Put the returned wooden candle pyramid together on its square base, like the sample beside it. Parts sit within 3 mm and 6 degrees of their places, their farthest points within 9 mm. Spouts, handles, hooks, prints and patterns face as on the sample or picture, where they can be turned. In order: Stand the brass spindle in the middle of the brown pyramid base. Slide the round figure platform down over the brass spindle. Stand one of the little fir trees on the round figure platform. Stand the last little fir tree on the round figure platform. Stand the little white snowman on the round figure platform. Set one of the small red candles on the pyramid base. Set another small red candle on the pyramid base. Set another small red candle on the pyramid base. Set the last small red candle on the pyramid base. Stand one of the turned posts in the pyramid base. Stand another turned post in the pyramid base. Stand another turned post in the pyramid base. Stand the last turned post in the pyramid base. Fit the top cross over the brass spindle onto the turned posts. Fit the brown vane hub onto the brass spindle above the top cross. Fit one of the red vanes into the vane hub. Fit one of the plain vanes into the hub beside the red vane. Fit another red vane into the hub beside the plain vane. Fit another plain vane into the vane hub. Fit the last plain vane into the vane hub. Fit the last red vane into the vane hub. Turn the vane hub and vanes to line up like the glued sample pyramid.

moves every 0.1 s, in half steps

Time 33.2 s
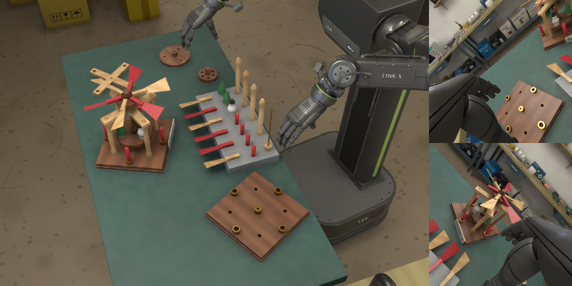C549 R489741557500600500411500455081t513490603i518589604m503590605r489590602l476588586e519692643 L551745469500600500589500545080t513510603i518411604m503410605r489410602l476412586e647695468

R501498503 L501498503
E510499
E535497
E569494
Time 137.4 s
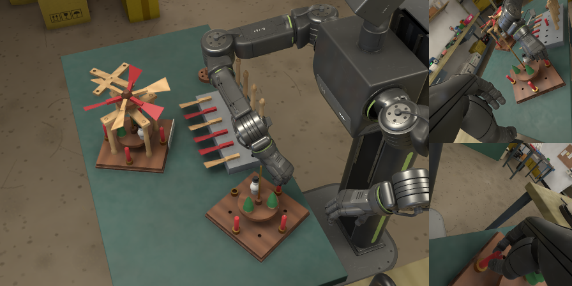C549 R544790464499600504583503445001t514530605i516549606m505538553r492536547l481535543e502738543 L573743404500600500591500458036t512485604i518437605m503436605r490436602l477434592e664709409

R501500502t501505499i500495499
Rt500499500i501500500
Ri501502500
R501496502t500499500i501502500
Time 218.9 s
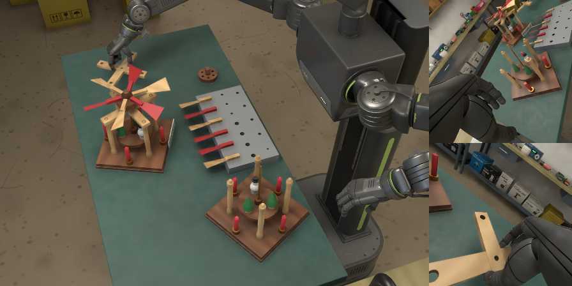C549 R419789584507599484409500459024t512513604i512563605m505537553r491535548l482534543e506729622 L580744412500600500596500473036t512485604i518437605m503436605r490436602l477434592e666709438

R598420441498464499500
R598420441499464498500
R598420441499464498500
R598420441501464498500
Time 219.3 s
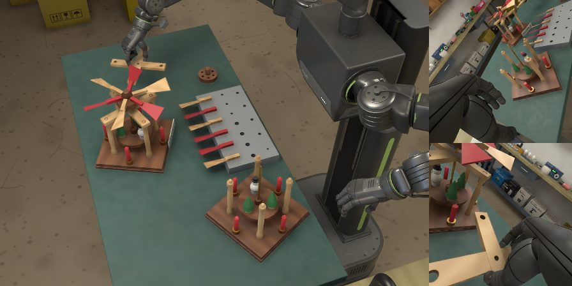C549 R438774572510599486421500439024t512513604i512563605m505537553r491536547l482535543e514725631 L580744412500600500596500473036t512485604i518437605m503436605r490436602l477434592e665709438

R598420441500464500500
R598418441498464499500
R598418441499464498500
R598420441499464498500
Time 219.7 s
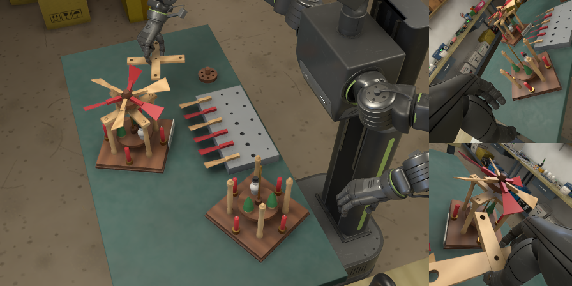C549 R455761562513599489436499423024t512513604i512563605m505537553r491536547l482535543e518723634 L580744412500600500596500473036t512485604i518437605m503436605r490436602l477434592e665709438

R598420443501464498500e506478502
R598420443500464500500e502476499
R598420441501464498500e496472493
R598420441499464498500
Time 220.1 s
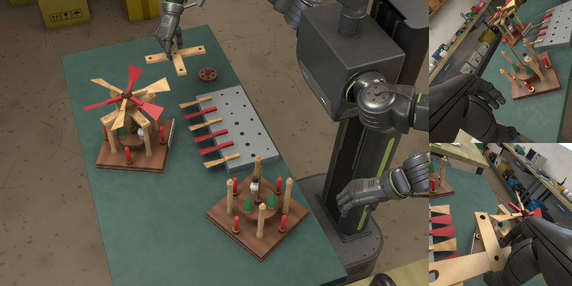C549 R471747552515599492453500412024t512513604i512563605m505537553r491536547l482535543e519719635 L580744412500600500596500473036t512485604i518437605m503436605r490436602l477434592e665709438

R597424436499462498500
R597430430498462499500
R592442416500460500500
R587456405500458500500e453458442
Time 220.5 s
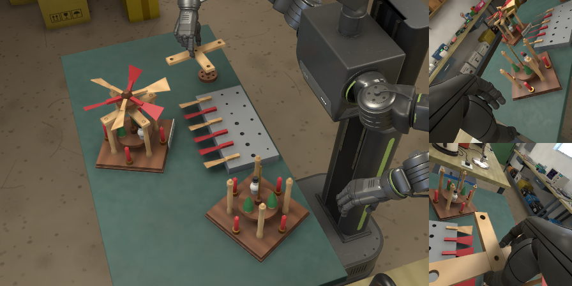C549 R487736539516599495474500403024t512513604i512563605m505537553r491536547l482535543e515714630 L580744412500600500596500473036t512485604i518437605m503436605r490436602l477434592e665709438

R578476392501456498500e445452426
R570492384499456498500
R563504378499456498500
R557510374498456499500
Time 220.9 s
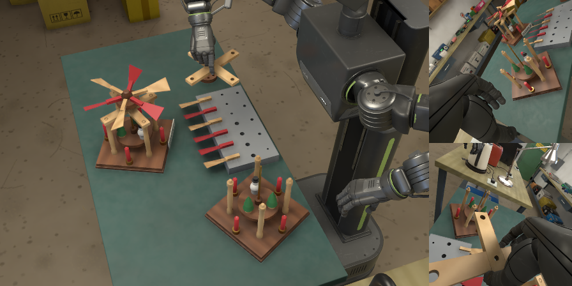C549 R499735519517598500500500400024t512513604i512563605m505537553r491536547l482535543e505707616 L580744412500600500596500473036t512485604i518437605m503436605r490436602l477434592e665709438

R556514374498456499500e441480377
R556516374498458499500e449484369
R557516374498458499500e457490363
R557516374498458499500e465500357
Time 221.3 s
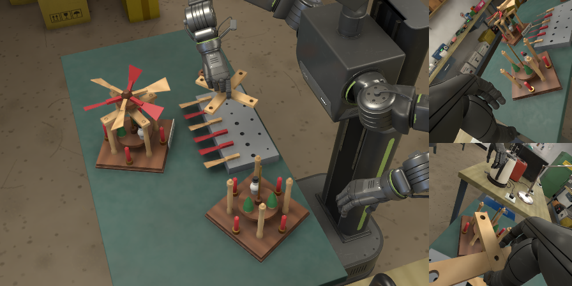C549 R508738498517598505525501403024t512513604i512563605m505537553r491536547l482535543e496704594 L580744411500600500596500473036t512485604i518437605m503436605r490436602l477434592e665709438

R556516374498458499500e477504351
R556516374496458499500e488512348
R556516374496458499500e499518345
R557514374496458499500e512524342 L501498502
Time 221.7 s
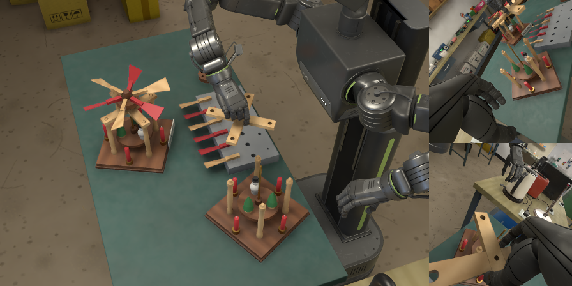C549 R516741479516598508546500411024t512513604i512563605m505537553r491536547l482535543e493705568 L580744411500600500596500473036t512485604i518437605m503436605r490436602l477434592e665709438

R557516374498458499500e527528342
R556516378498460499500e542528346
R551522393498464499500
R541528416498470501500
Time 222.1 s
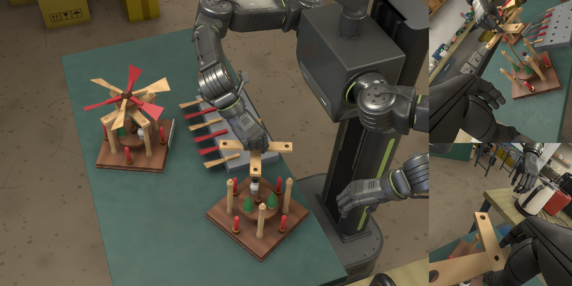C549 R526745456513598513568500427024t512513604i512563605m505537553r491536547l482535543e499709542 L580744411500600500596500473036t512485604i518437605m503436605r490436602l477434592e665709438

R528536447496480501500
R516538471
R507528489
hold
